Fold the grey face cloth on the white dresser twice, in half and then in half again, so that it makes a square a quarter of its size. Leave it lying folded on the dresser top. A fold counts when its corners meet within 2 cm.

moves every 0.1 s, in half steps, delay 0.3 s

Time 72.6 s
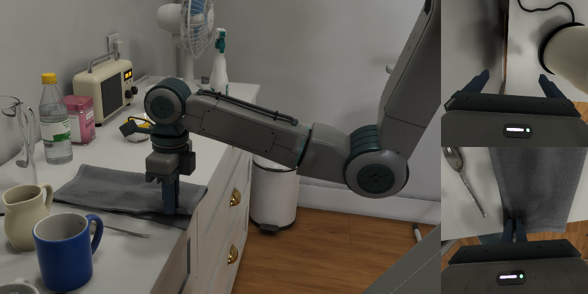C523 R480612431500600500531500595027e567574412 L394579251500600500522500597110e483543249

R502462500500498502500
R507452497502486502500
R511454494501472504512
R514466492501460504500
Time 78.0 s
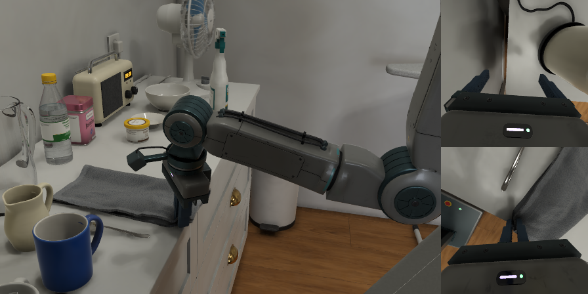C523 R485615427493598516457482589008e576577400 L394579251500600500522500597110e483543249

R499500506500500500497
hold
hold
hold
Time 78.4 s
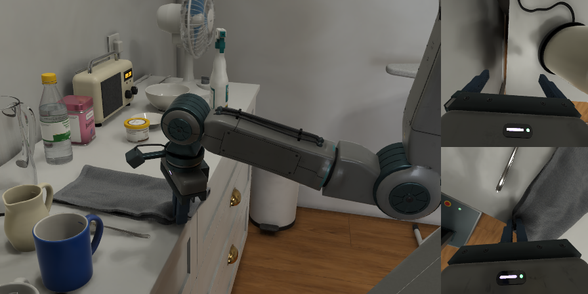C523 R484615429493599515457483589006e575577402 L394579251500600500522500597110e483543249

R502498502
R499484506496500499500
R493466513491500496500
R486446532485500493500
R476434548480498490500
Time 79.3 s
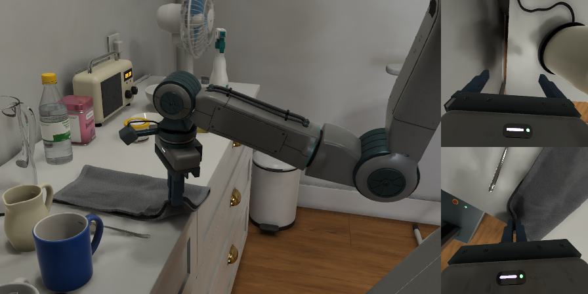C523 R481605436498600505455494589006e568573416 L394579251500600500522500597110e483543249

R455482567498456500500
R452486558500454502500
R447490553503454507500
R443492544504454511500
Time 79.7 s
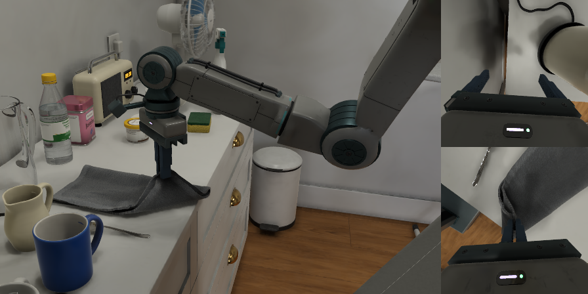C523 R472600451500600500435501576005e559567428 L394579251500600500522500597110e483543249

R438494535505456515500
R436494526507456518500
R436494516509458518500
R433494508511458518500
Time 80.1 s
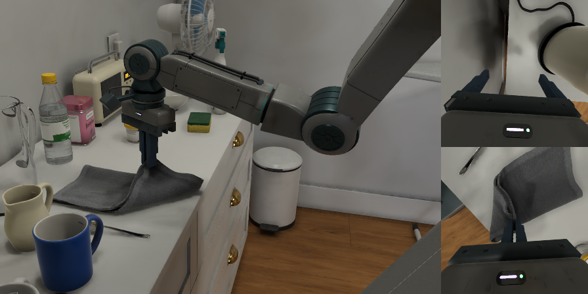C523 R464599458496600501420496559005e551563432 L394579251500600500522500597110e483543249

R433494499511458518500
R432492493513458519500
R434494485513458519500
R435494477515458519500
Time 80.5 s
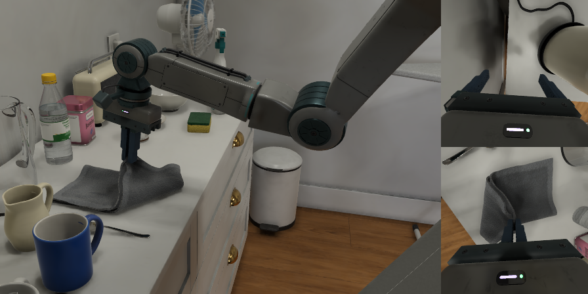C523 R452599460485599503408485537005e545561431 L394579251500600500522500597110e483543249

R439494470515458519500
R442494464517460518500
R445494459517460518500
R449494456517460518500
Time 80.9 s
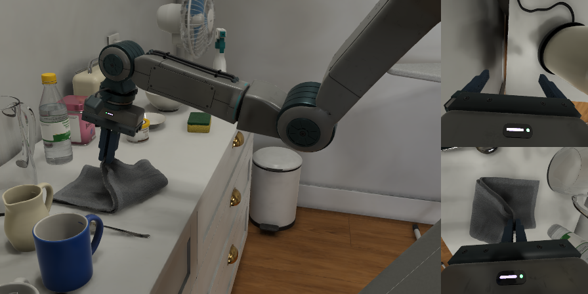C523 R441598457474596506404473512005e541561426 L394579251500600500522500597110e483543249

R455496457517464516500
R463496460516470513500
R476498475511480508500
hold
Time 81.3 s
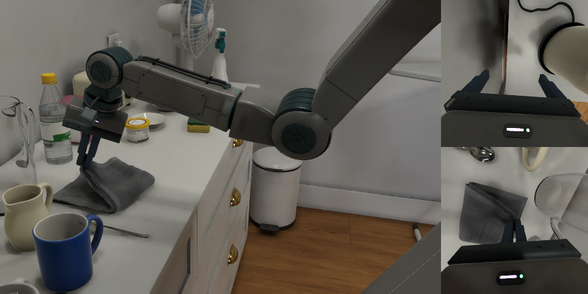C523 R431598449462592509408464484005e538562420 L394579251500600500522500597110e483543249

R498498498502496502500
hold
hold
hold
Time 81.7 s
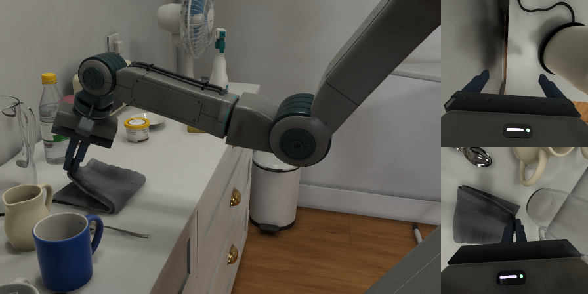C523 R428598447459591509410462477005e537562417 L394579251500600500522500597110e483543249

hold
R492500500502498500500
R484504501502496498500
R484514501502494498500
R490524500502492498500
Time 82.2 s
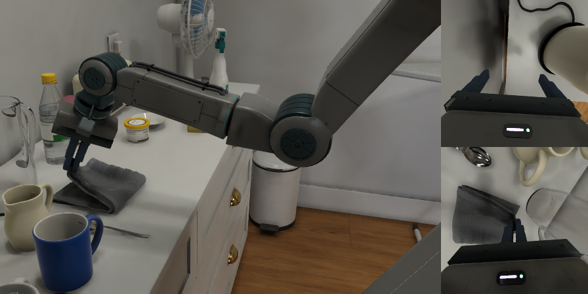C523 R428598447459591510410462477005e537562417 L394579251500600500522500597110e483543249

R500532498502492498500
R507532497502492498500
R513532496502494498500
R513530496
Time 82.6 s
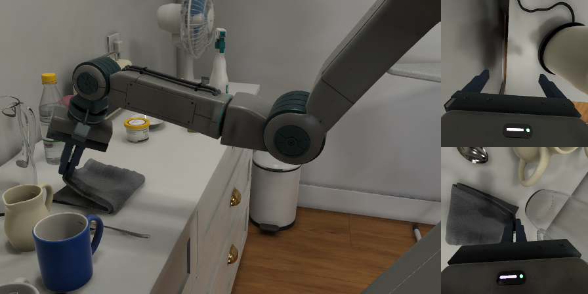C523 R425602447460591509411463473005e534561416 L394579251500600500522500597110e483543249

R511520498502496500500
hold
hold
R502496500500500500500
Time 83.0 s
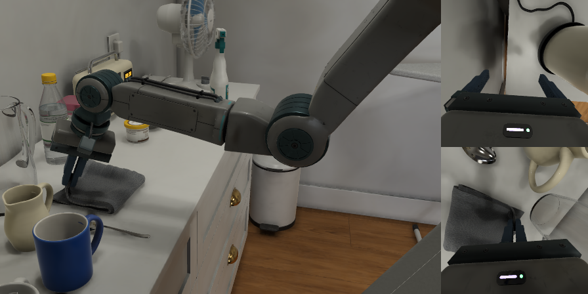C523 R427607446460591509411464470005e536562415 L394579251500600500522500597110e483543249

hold
hold
R502498500500500500525
hold
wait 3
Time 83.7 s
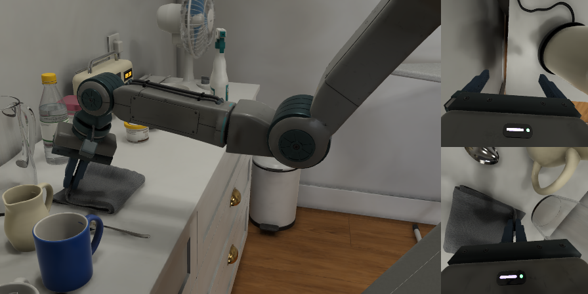C523 R427608446460591509412465470005e536562415 L394579251500600500522500597110e483543249

hold
R502488500
R502472500
R513454509500500498500
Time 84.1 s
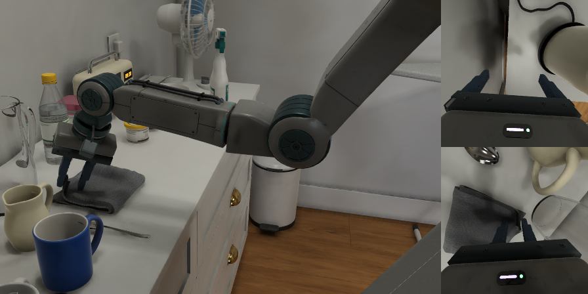C523 R427608446460591509412465469030e536562415 L394579251500600500522500597110e483543249

R532440523499500494500
R556436539498500489500
R577438554497500485500
R590444562495500483500
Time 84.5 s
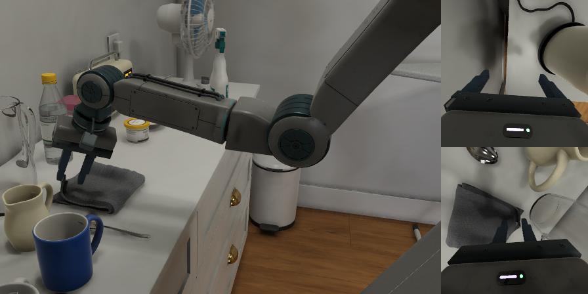C523 R429602448461592509411466469030e537562417 L394579251500600500522500597110e483543249

R593450565496500481500
R584456559495500483500
R567466545497500485500
R545476529498500489500
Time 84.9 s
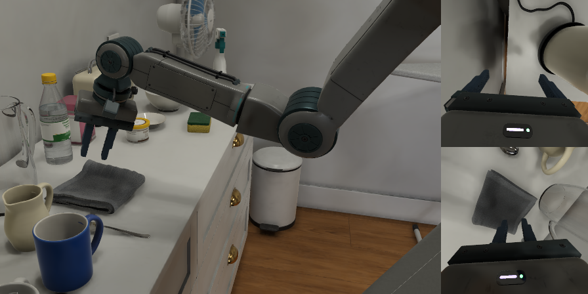C523 R443592457470595507408473470030e544561428 L394579251500600500522500597110e483543249

R524486515
hold
hold
hold
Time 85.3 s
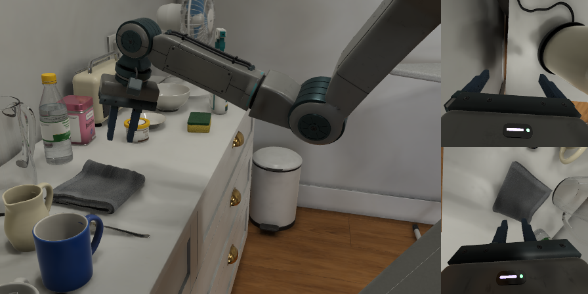C523 R451588463476597506407479471030e548560435 L394579251500600500522500597110e483543249

hold
hold
hold
hold
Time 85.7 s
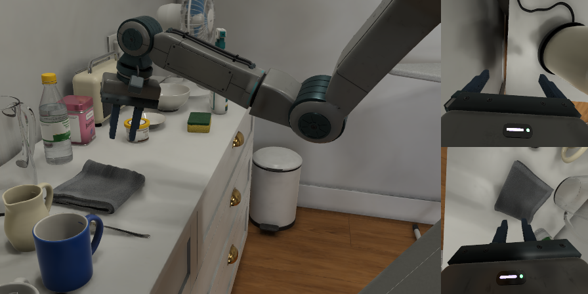C523 R452588463477597506407479471030e548560435 L394579251500600500522500597110e483543249

hold
hold
hold
hold
